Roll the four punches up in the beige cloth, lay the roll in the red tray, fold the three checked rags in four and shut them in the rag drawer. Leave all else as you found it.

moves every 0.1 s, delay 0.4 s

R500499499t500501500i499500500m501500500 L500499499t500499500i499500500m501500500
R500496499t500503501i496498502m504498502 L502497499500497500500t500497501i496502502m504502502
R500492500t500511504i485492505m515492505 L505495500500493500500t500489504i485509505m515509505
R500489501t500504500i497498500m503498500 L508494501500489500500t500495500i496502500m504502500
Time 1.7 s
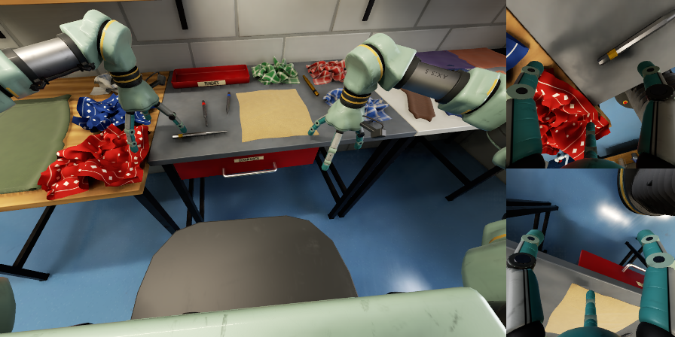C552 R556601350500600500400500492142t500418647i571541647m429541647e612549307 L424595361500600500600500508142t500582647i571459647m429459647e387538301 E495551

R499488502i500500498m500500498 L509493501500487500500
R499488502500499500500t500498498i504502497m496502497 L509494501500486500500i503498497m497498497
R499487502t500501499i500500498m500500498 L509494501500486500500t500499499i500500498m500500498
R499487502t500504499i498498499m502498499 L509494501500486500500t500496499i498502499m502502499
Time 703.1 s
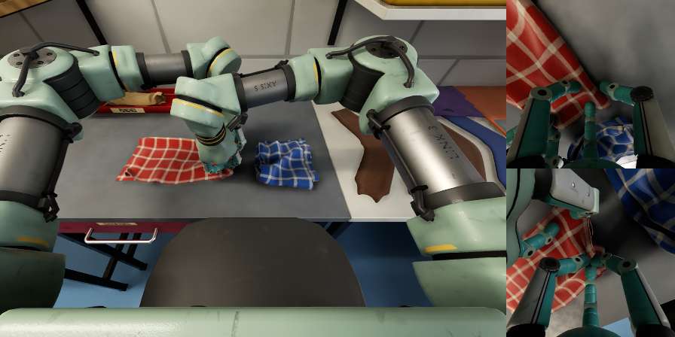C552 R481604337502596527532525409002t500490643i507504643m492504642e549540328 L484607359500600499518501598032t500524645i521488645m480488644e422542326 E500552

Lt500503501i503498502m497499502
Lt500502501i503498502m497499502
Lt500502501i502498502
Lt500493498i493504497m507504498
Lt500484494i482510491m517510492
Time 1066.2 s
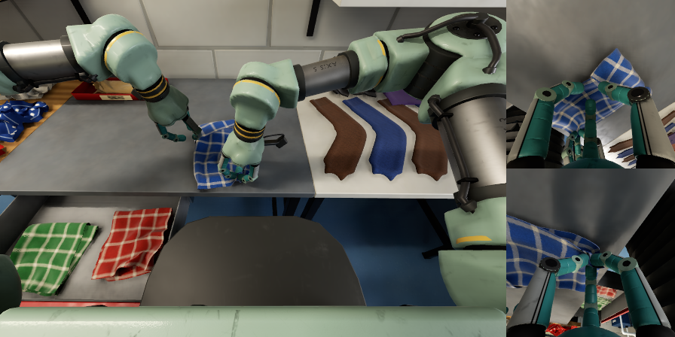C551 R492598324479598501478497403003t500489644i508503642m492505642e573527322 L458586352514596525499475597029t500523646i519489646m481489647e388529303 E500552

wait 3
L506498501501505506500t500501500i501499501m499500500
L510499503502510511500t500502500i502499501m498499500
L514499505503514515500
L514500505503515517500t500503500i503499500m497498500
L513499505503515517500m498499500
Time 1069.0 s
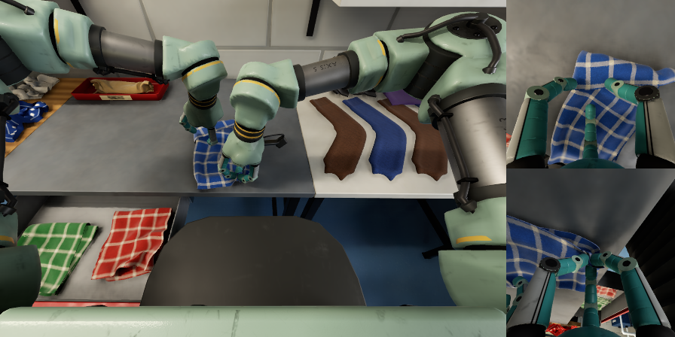C551 R492598324479598501478497403003t500489644i508503642m492505642e573527322 L467592360480592535552480583049t500533647i528484647m472484647e415519317 E500552

L497500505i499500500m501501500
L497500505
L497499505t500499499i498501499m502501499
L497500505t500499500i499501500m501501500
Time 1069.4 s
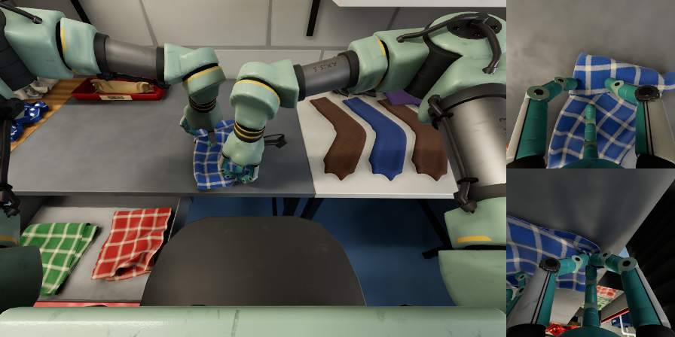C551 R492598324479598501478497403003t500489644i508503642m492505642e573527322 L466594361480592535552480583049t500532647i528484647m472484647e415520317 E500552

L497499506i499501500m501501500
L496499506t500496499i495503498m505503498
L497499506t500492498i490506497m510506497
L498499504i490506497m510505497
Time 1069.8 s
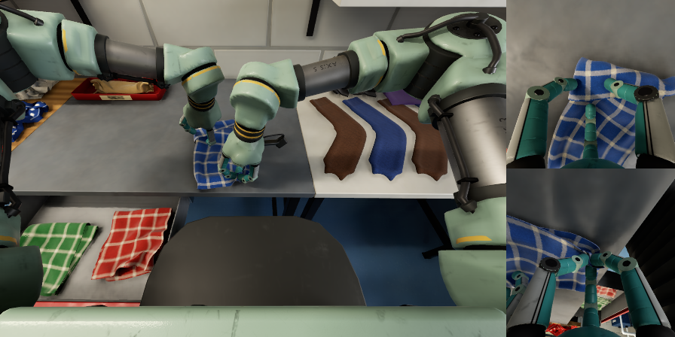C551 R492598324479598501478497403003t500489644i508503642m492505642e573527322 L465595363480592535552480583046t500531646i527484647m473484647e414521317 E500552

Lt500496499i495503499m505503499
Lt500499500
L500498499t500500501i501499501m499499501
Lt500501501i502499501m498499501
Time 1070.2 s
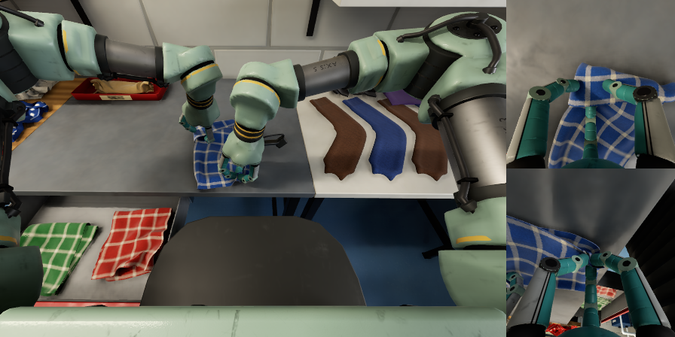C551 R492598324479598501478497403003t500489644i508503642m492505642e573527322 L463595366480592535552480583033t500526645i520488645m479488645e414521317 E500552

Li502499501m498499501
Li502499501m498499501
hold
Lt500501501i502499501m498499501
L500499499501501501500t500502501
L500500499t500501501i502499501m498499501
Lt500498501i500500501m501500501
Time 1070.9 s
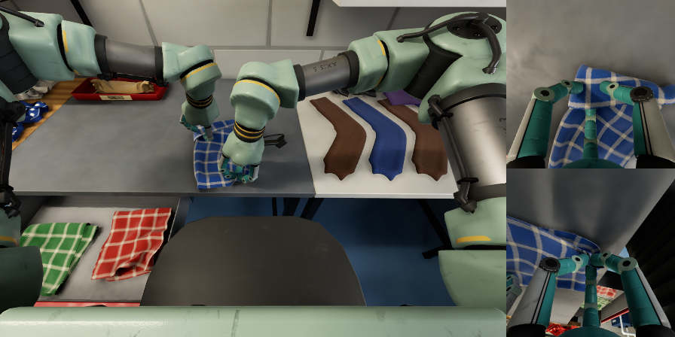C551 R492598324479598501478497403003t500489644i508503642m492505642e573527322 L463595366480592535552480583031t500525646i520489646m480488646e414521317 E500552

L501500498t500493498i492505497m508505497
Lt500485494i481511491m519511491
Lt500477488i472516482m528516482
Li478513486m522512486
L501499498t500486493i482509488m518509488
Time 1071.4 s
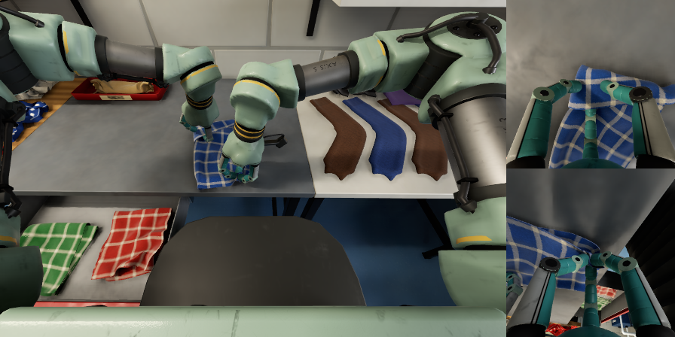C551 R492598324479598501478497403003t500489644i508503642m492505642e573527322 L463595366480591536553479582029t500523647i519489646m480489646e414521317 E500552

Lt500489495i484506490m516508490
Lt500486492i481506487m520512486
L500499498t500486492m520512486
L501499498t500484490i479508485m522513484
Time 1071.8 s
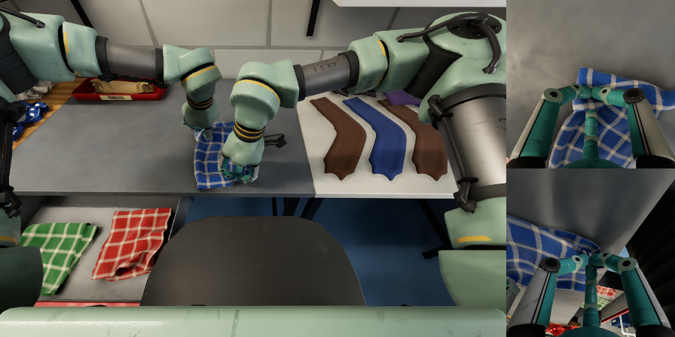C551 R492598324479598501478497403003t500489644i508503642m492505642e573527322 L463595366480591536553480582000t500509640i506501639m493496640e414521317 E500552

L501499497t500483490i478508484m522513483
Lm523513482
L501499497t500482489i477509483m523514482
L502498497
hold
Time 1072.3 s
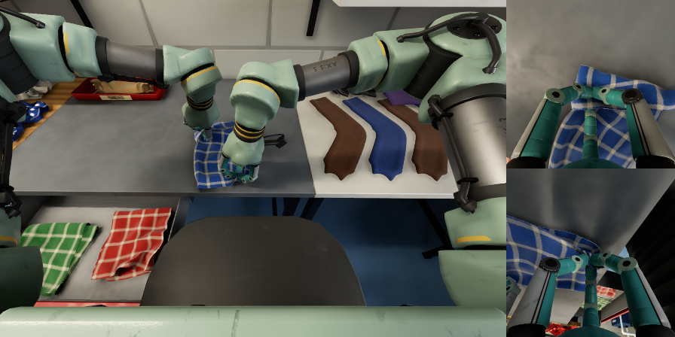C551 R492598324479598501478497403003t500489644i508503642m492505642e573527322 L463596365480591536553480582000t500509642i506501640m494496641e414521317 E500552

L502498497t500482488m524514481
L502499497i476509482
L502499497
hold
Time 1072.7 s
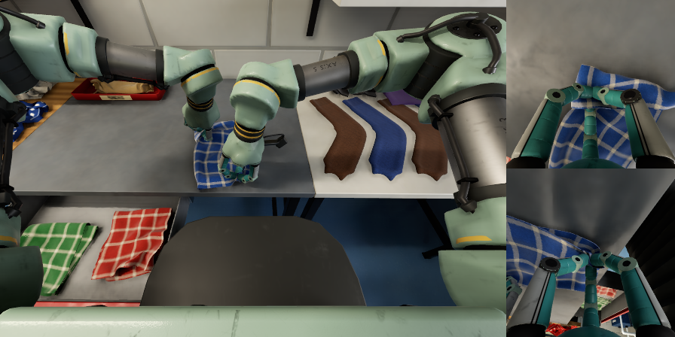C551 R492598324479598501478497403003t500489644i508503642m492505642e573527322 L464596365480591536553480582000t500509642i506501641m494496641e414521317 E500552

Lt500481488
hold
hold
Li476510481m524515480
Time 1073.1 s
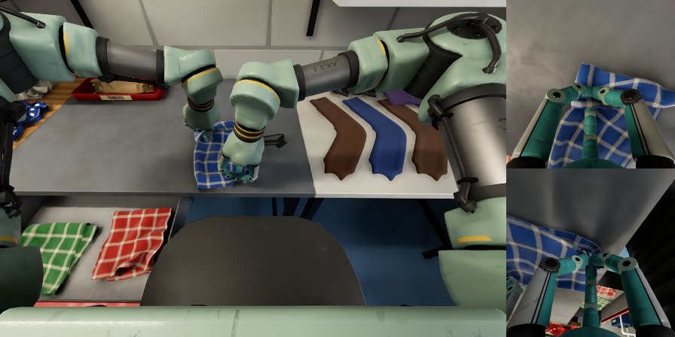C551 R492598324479598501478497403003t500489644i508503642m492505642e573527322 L464596364480591536553479582000t500509643i506501641m494496641e414521317 E500552

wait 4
L500497499
L500495500
L500493502499500499500
L500492502
L500492503499500498500
L499492502
L499492503499500499500
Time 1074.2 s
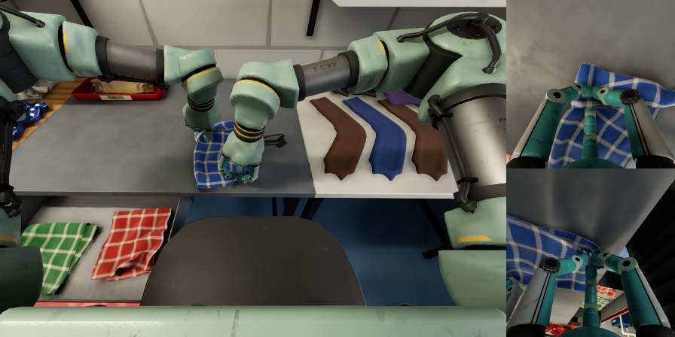C551 R492598324479598501478497403003t500489644i508503642m492505642e573527322 L464595364480591535553480582000t500509643i506501641m494496642e414521317 E500552

L499492503498500499500
L500492503
L500492503498500498500
L500492503
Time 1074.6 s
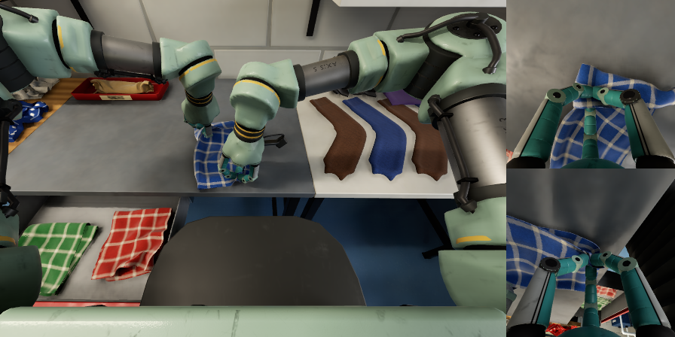C551 R492598324479598501478497403003t500489644i508503642m492505642e573527322 L464593365481592534553480583000t500509643i506501641m494496642e413520316 E500552

L500492504499500498500
L500492504499500498500
L500493504
L500493505498500499500
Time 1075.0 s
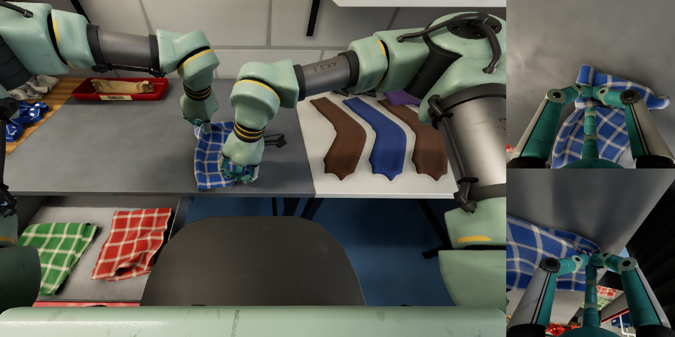C551 R492598324479598501478497403003t500489644i508503642m492505642e573527322 L464591367483593532552481583000t500509643i506501641m494496642e413519316 E500552

L500494505498500498500
L500495505498500498500
L500496506498500498500
L500496506498500498500
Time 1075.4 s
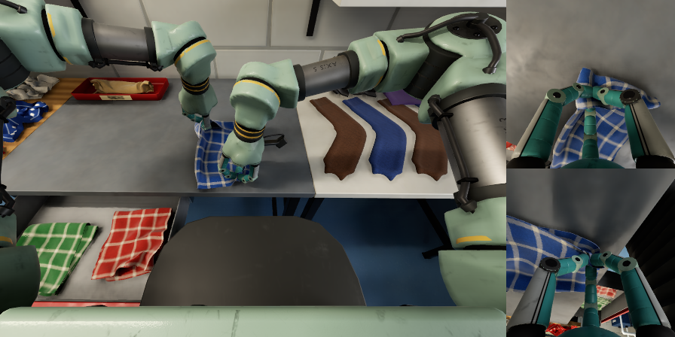C551 R492598324479598501478497403003t500489644i508503642m492505642e573527322 L464589368485594531552481583000t500509643i506501641m494496642e413519316 E500552

L500497507498500498500
L500498507
L500499507498500499500
L500499506498501498500
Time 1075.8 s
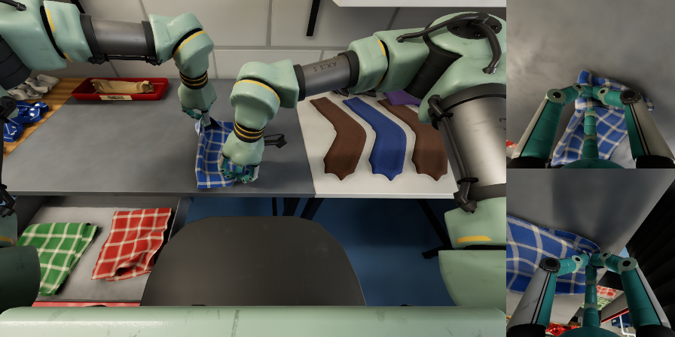C551 R492598324479598501478497403003t500489644i508503642m492505642e573527322 L464587371487595528551482584000t500509643i506501641m494496642e413519316 E500552

L500498507498500498500
L500498507498500498500
L500498507
L500499506498500499500
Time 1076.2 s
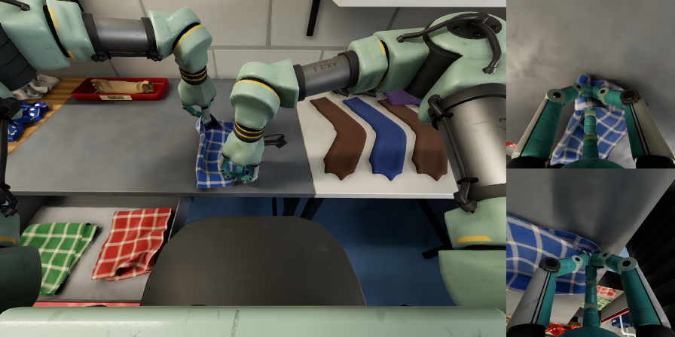C551 R492598324479598501478497403003t500489644i508503642m492505642e573527322 L464587373488596526551483584000t500509643i506501641m494496642e414520317 E500552

L500499506
L500498507498500498500
L500498507
L500498507498500498500
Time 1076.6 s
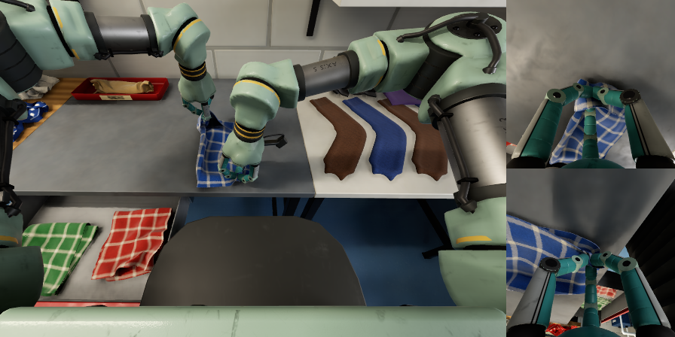C551 R492598324479598501478497403003t500489644i508503642m492505642e573527322 L464587376490597524551484585000t500509643i506501641m494496642e415521317 E500552

L501499506
L501499506499501499500
L501499506499500499500
L500498507498500499500
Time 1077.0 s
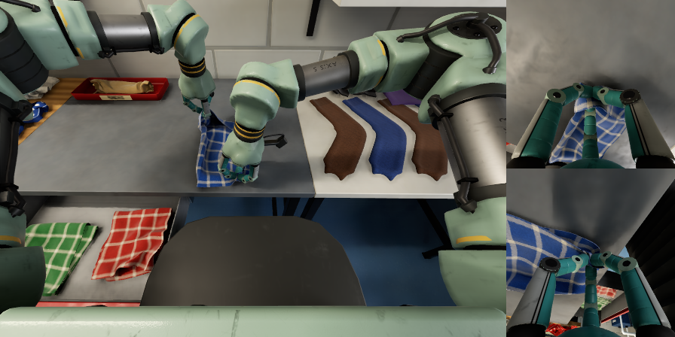C551 R492598324479598501478497403003t500489644i508503642m492505642e573527322 L463587378492597522551485585000t500509643i506501641m494496642e416522318 E500552

L500498507498500499500
L501498507
L501499507499500499500
L501499507499500499500
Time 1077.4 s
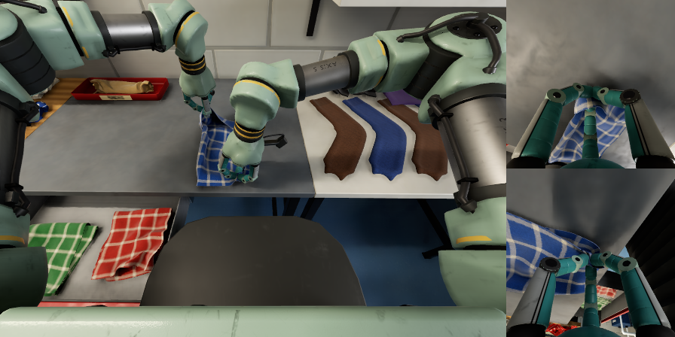C551 R492598324479598501478497403003t500489644i508503642m492505642e573527322 L464587380493598520551486585000t500509643i506501641m494496642e418523319 E500552

L500499507498500499500
L501499507498500499500
L501499506
L501499506499500499500
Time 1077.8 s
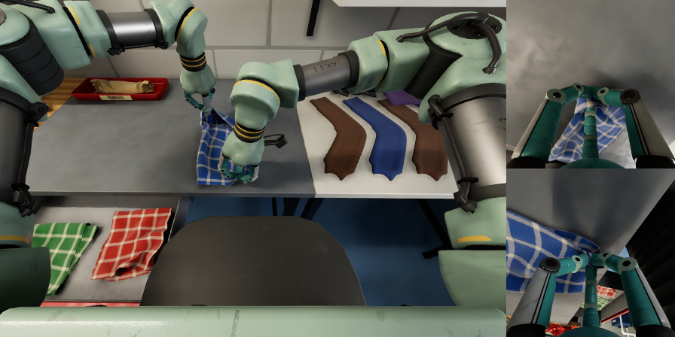C551 R492598324479598501478497403003t500489644i508503642m492505642e573527322 L464587383494598518551487585000t500509643i506501641m494496642e420523320 E500552

L501500506499500499500
L500500506498500499500
L501501506
L501501506499500499500
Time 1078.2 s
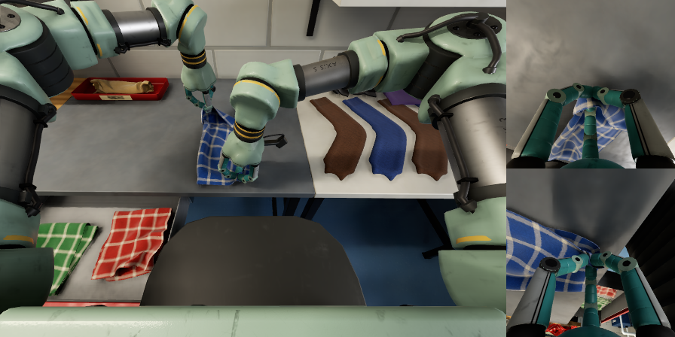C551 R492598324479598501478497403003t500489644i508503642m492505642e573527322 L464588385495599516551488585000t500509643i506501641m494496642e422524321 E500552

L501501506499500499500
L501502506499500499500
L501502505498500499500
L501503505
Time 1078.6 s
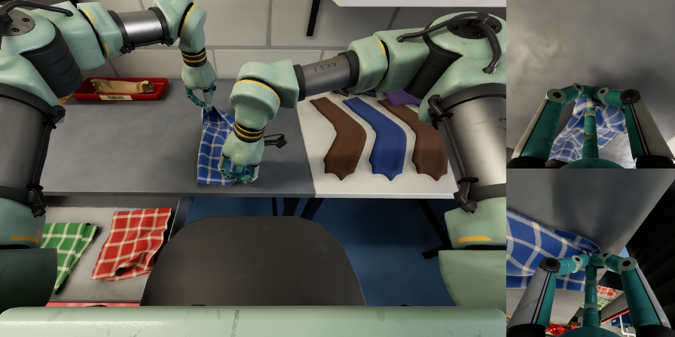C551 R492598324479598501478497403003t500489644i508503642m492505642e573527322 L464588388496599514550489586000t500509643i506501641m494496642e425526322 E500552

L500503505
L500503505499500500500
L500503505
L501503505499500499500
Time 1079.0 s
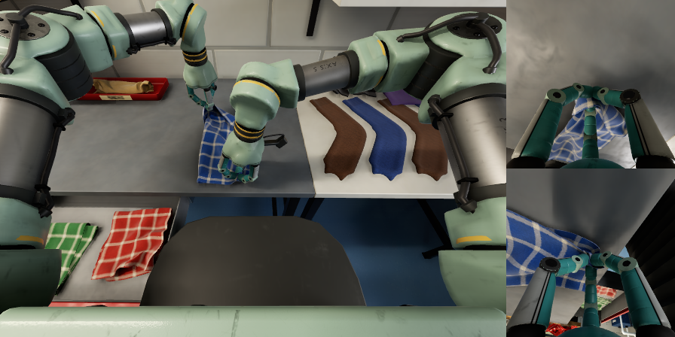C551 R492598324479598501478497403003t500489644i508503642m492505642e573527322 L464589390498599512550490586000t500509643i506501641m494496642e428527323 E500552

L501503504499500499500
L501503504
L501503504499500500500
L501504505499500500500
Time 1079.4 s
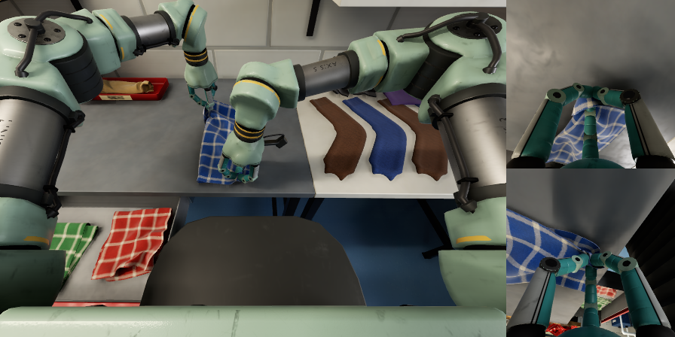C551 R492598324479598501478497403003t500489644i508503642m492505642e573527322 L464591392498599511550491586000t500509643i506501641m494496642e430529324 E500552

L501504505
L500504504499500500500
hold
hold
